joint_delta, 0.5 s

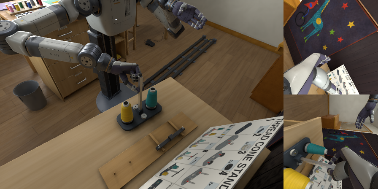R joints 27 86 -35 121 84 -20 -66, 547 -324 166, 81 -12 -57, 17 98 4, 1, tips 11 36 123, 16 60 126, 7 45 63, -10 43 56, -22 42 51. L joints 46 20 -40 134 2 -85 140, 544 23 349, 62 -78 -2, -76 -61 22, 96, tips 15 12 123, 21 -106 124, 4 -106 125, -13 -107 122, -28 -104 102. Torso joints 660. Base. Camera 837 -660 601, -44 53 -73, 76 65 2

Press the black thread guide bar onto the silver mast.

R500503501504496500506527t503481501i499517500m500499508r500498506l500498504 L499500500500500500500500 B500500500
